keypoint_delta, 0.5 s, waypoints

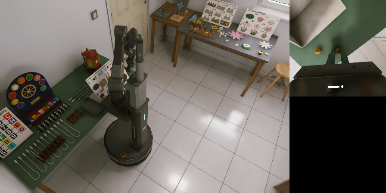R -164 1450 1525, -24 97 -10, -37 0 93, 17. Base. Camera 1469, 1 78 62, 100 -1 0

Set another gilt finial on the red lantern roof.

R483350505493500517506500485 B500500500
